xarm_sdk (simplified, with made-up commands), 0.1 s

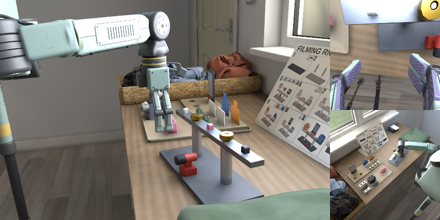R 587 -152 107, 1 -1 -100, 11 -99 1, 90. Base. Camera 464 -927 376, 17 94 -29, 98 -19 -5
arm.set_servo_cartesian([586.8, -152.4, 107.5, 179.4, -0.6, 6.1])
arm.set_gripper_position(639)
base.move(0.0, 0.0, 0.0)

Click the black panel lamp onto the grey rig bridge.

arm.set_servo_cartesian([578.3, -87.1, 109.5, 179.8, -0.3, 4.6])
base.move(0.1, -0.1, 0.0)
